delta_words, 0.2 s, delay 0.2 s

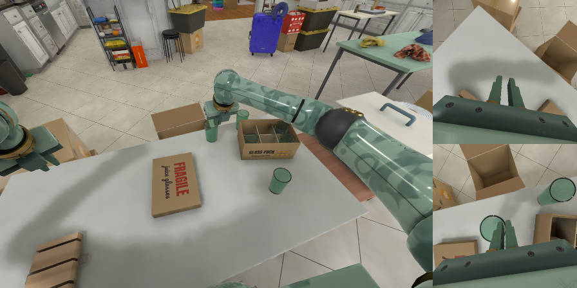R 4 423 510, -13 92 36, 94 0 34, 5. L -443 360 260, -30 91 27, 68 0 74, 14. Base. Head -12 47. Camera 1342, 0 74 68, 100 0 0

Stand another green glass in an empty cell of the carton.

R right 23 up 84 away 2 tipaway 0 close 5 L right 0 B500500500 E500500
